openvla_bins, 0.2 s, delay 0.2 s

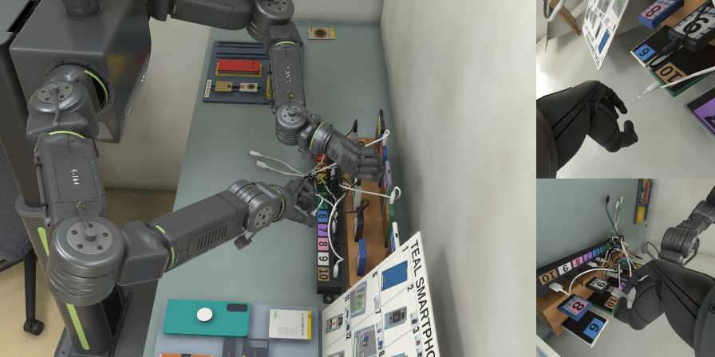R 88 69 1203, 78 44 44, -9 -63 78, 1, tips 16 29 90, 16 47 92, 5 38 53, -9 36 47, -18 35 43. L 230 -30 1267, 98 2 19, -12 -70 70, 6, tips 14 -26 90, 15 -53 92, 5 -37 62, -9 -34 55, -18 -32 50. Base. Camera 1109, 0 -71 -71

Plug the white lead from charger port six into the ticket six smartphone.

136 127 126 132 135 125 0 128 128 128 128 128 128 128 128 128 128 128 128 128 128 128 128 128 128 128 128 128 19 128 128 128 128 128 128 128 128 128 128 128 128 128 128 128 128 128 128
